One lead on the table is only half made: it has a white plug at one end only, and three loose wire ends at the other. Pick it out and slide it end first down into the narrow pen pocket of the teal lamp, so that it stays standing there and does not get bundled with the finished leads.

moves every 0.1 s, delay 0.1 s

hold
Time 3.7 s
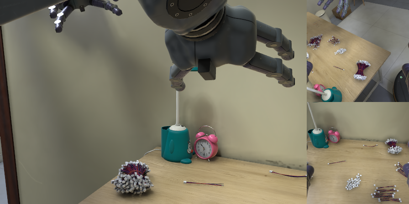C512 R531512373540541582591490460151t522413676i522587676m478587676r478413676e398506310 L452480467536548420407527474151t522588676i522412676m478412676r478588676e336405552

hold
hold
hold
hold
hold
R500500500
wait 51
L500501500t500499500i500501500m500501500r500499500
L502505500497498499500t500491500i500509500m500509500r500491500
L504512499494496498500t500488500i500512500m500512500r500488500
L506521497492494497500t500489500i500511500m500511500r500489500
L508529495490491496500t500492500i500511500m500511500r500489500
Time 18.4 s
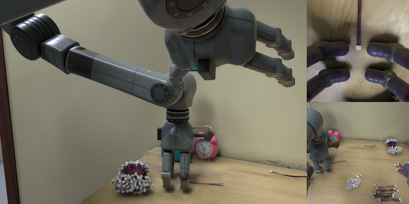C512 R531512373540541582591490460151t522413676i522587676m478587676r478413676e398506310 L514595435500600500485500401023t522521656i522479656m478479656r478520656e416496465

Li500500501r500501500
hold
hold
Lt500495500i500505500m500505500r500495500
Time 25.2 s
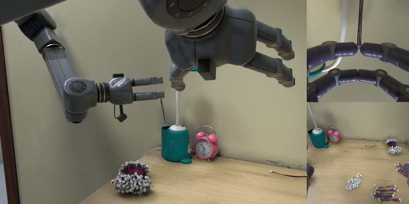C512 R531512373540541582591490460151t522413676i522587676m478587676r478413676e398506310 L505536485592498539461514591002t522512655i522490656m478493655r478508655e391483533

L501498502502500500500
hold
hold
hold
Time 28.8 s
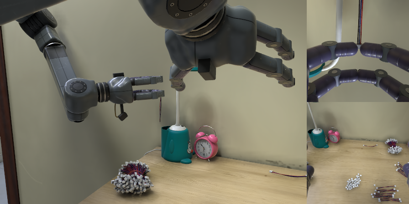C512 R531512373540541582591490460151t522413676i522587676m478587676r478413676e398506310 L505535486592495538462510592002t522512656i522490656m478493655r478508655e392482534

hold
hold
L499502500502500497500
L498504500503499494500
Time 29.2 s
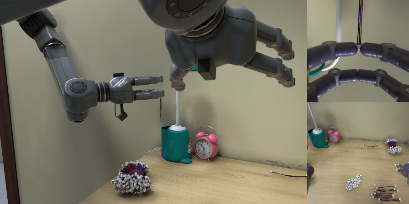C512 R531512373540541582591490460151t522413676i522587676m478587676r478413676e398506310 L505535486592495538462510592002t522512656i522490656m478493655r478508655e392482534

L498505499503499493500
L499504499504499493500i500506497
L499504499504499493500
L498505499503499493500
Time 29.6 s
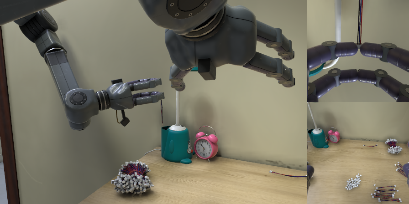C512 R531512373540541582591490460151t522413676i522587676m478587676r478413676e398506310 L505536486591484539462509592002t522512656i522490656m478493655r478508655e393485530

L498510499
L499514500
L500517500
L499519501
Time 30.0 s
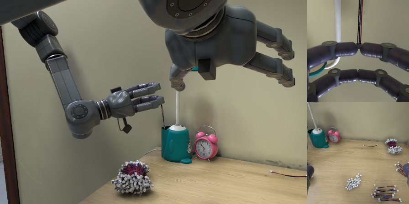C512 R531512373540541582591490460151t522413676i522587676m478587676r478413676e398506310 L504540485589477539462509592002t522512656i522490656m478493655r478508655e395489526

L499519500e503506491
L499517500
L499514501
L499510501
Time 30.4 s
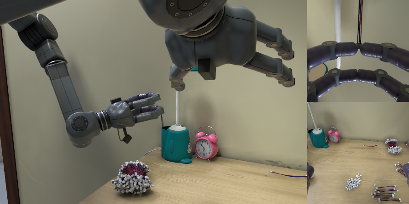C512 R531512373540541582591490460151t522413676i522587676m478587676r478413676e398506310 L504548486589477539462509592002t522512656i522490656m478493655r478508655e396492521

L499505500
hold
hold
hold
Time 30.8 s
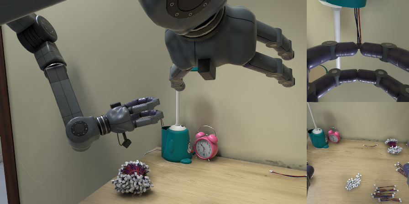C512 R531512373540541582591490460151t522413676i522587676m478587676r478413676e398506310 L503551486589478539462509592002t522512656i522490656m478493655r478508655e395494520

hold
hold
hold
hold
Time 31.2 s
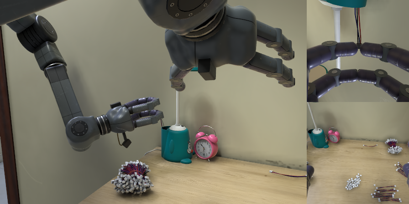C512 R531512373540541582591490460151t522413676i522587676m478587676r478413676e398506310 L503551486589478539462509592002t522512656i522490656m478493655r478508655e395494520

hold
hold
hold
hold
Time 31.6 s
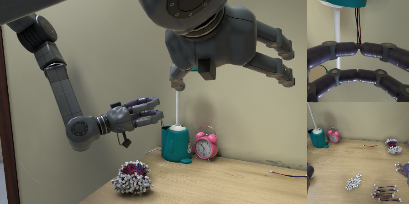C512 R531512373540541582591490460151t522413676i522587676m478587676r478413676e398506310 L503551486589478539462509592002t522512656i522490656m478493655r478508655e395494520

L500499500
Lt500497498i500505497m500503498r500497498
L500499501t500499499i500502499m500501499r500499499
Lt500501500i500499500m500499500r500501500
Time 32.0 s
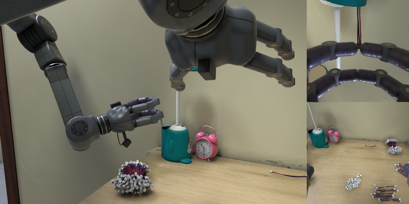C512 R531512373540541582591490460151t522413676i522587676m478587676r478413676e398506310 L503551486589478539462509592002t522512656i522490656m478493655r478508655e395493520

Lt500502500i500498500m500498500r500502500
Lt500504500i500496500m500497500r500503500
Lt500509500i500490500m500490500r500510500
Lt500506500m500490501
